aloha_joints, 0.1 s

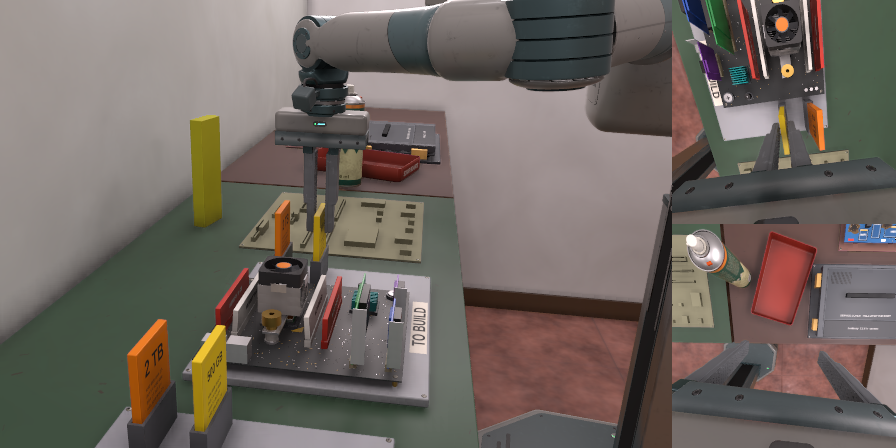R joints 104 59 -86 124 -75 99 -113, 475 -296 270, 0 0 -100, 0 -100 0, 128. L joints 83 72 -89 107 -94 86 -47, 526 473 98, -1 0 -100, 99 14 0, 15. Torso joints 778. Base. Camera 266 1342 411, 25 -91 -33, -96 -27 3
[1.447, 1.262, -1.545, 1.873, -1.637, 1.499, -0.818, 0.12, 1.818, 1.026, -1.501, 2.168, -1.305, 1.728, -1.974, 1.00, 0.778, 0.000, 0.000, 0.000]

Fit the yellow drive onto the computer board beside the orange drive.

[1.465, 1.264, -1.533, 1.879, -1.624, 1.524, -0.817, 0.12, 1.818, 1.026, -1.501, 2.168, -1.305, 1.728, -1.974, 1.00, 0.778, 0.000, 0.000, 0.000]
